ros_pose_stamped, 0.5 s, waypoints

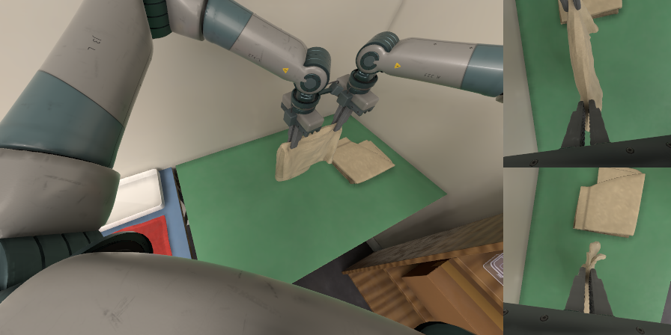R 688 -164 303, 14 -1 -99, -76 -65 -10, 8. L 562 -17 302, 14 -1 -99, -76 -65 -10, 8. Base. Head 14 54. Camera 128 17 740, 56 14 -82, 25 -97 0
right_pose: {position: {x: 0.6880, y: -0.1642, z: 0.3032}, orientation: {x: -0.905, y: 0.419, z: -0.066, w: 0.023}}
right_gripper: {position: 0.0078}
left_pose: {position: {x: 0.5624, y: -0.0169, z: 0.3024}, orientation: {x: -0.905, y: 0.420, z: -0.066, w: 0.025}}
left_gripper: {position: 0.0082}
base: {forward: 0.0000, left: 0.0000, turn_left: 0.000}
head: {pan: 0.250, tilt: 0.951}

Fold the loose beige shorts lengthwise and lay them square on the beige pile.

right_pose: {position: {x: 0.6882, y: -0.1646, z: 0.3033}, orientation: {x: -0.905, y: 0.419, z: -0.068, w: 0.022}}
right_gripper: {position: 0.0051}
left_pose: {position: {x: 0.5620, y: -0.0166, z: 0.3021}, orientation: {x: -0.905, y: 0.420, z: -0.066, w: 0.026}}
left_gripper: {position: 0.0084}
base: {forward: 0.0001, left: 0.0002, turn_left: 0.000}
